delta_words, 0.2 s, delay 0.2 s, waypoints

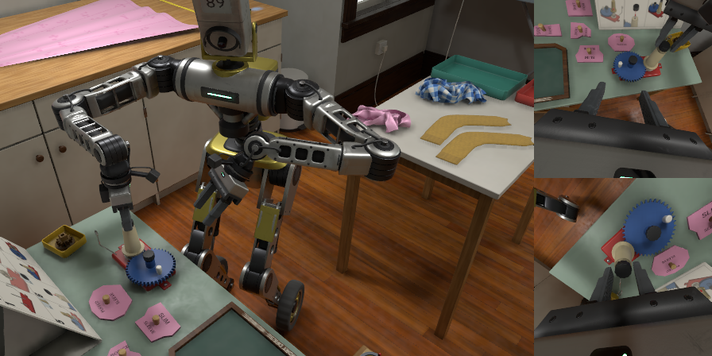R -353 795 910, 0 100 0, 32 0 -95, 36. L -153 752 890, -62 73 -28, -42 0 91, 60. Base. Camera 931, 0 59 81, 100 0 0

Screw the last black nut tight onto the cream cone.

R up 1 ccw 38 L right 0 B500500500
